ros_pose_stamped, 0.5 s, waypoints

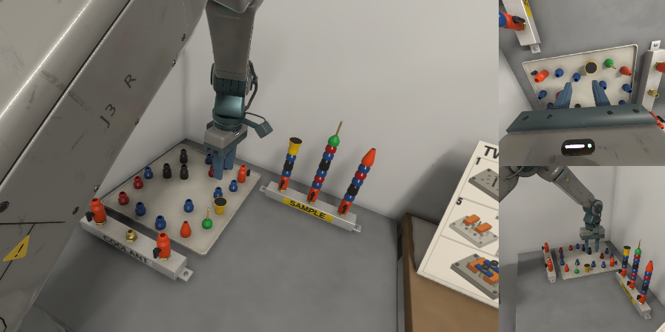R 615 -7 941, -1 -1 -100, -98 21 1, 39. Base. Camera 133 -151 1335, 79 14 -60, 27 -95 14
pose: {position: {x: 0.6153, y: -0.0074, z: 0.9412}, orientation: {x: 0.628, y: -0.778, z: 0.001, w: 0.006}}
gripper: {position: 0.0386}
base: {forward: 0.0000, left: 0.0000, turn_left: 0.000}

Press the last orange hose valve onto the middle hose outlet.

pose: {position: {x: 0.7134, y: -0.0278, z: 0.9205}, orientation: {x: 0.840, y: -0.543, z: 0.003, w: 0.004}}
base: {forward: -0.0001, left: 0.0000, turn_left: 0.000}
